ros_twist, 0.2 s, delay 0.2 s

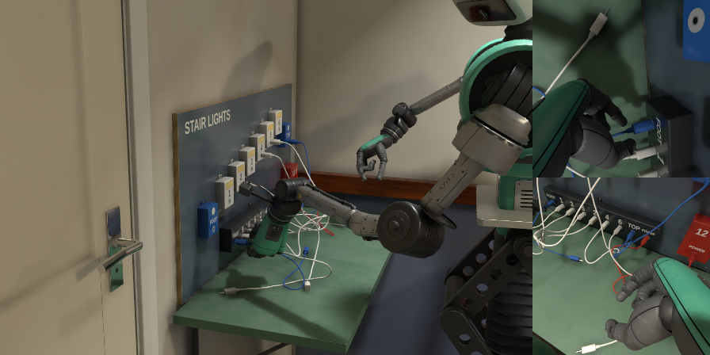R 350 -445 975, -14 51 -85, 99 15 -8, 15, tips 15 26 124, 15 68 126, 6 44 74, -10 40 66, -21 39 60. L 579 -42 880, 57 -72 -40, -1 -49 87, 9, tips 15 -30 125, 15 -64 126, 7 -44 71, -10 -40 62, -21 -39 57. Base. Camera 102 1349 1389, 29 -93 -23, -95 -30 1

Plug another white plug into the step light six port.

right_twist: {linear: {x: -0.029, y: 0.009, z: -0.101}, angular: {x: 0.11, y: -0.04, z: 0.63}}
right_gripper: {position: 0.015}
right_thumb: {thumb_x: 0.000, thumb_y: 0.000, thumb_z: 0.000}
right_index: {index_x: 0.000, index_y: 0.000, index_z: 0.000}
right_middle: {middle_x: 0.000, middle_y: 0.000, middle_z: 0.000}
right_ring: {ring_x: 0.000, ring_y: 0.000, ring_z: 0.000}
right_little: {little_x: 0.000, little_y: 0.000, little_z: 0.000}
left_twist: {linear: {x: -0.105, y: 0.194, z: 0.119}, angular: {x: 0.38, y: -0.03, z: -0.44}}
left_gripper: {position: 0.014}
left_thumb: {thumb_x: 0.000, thumb_y: 0.000, thumb_z: 0.000}
left_index: {index_x: -0.002, index_y: 0.005, index_z: 0.001}
left_middle: {middle_x: 0.000, middle_y: -0.005, middle_z: 0.002}
left_ring: {ring_x: 0.000, ring_y: -0.001, ring_z: 0.006}
left_little: {little_x: 0.000, little_y: 0.000, little_z: 0.000}
cmd_vel: {linear: {x: 0.000, y: 0.000}, angular: {z: 0.00}}
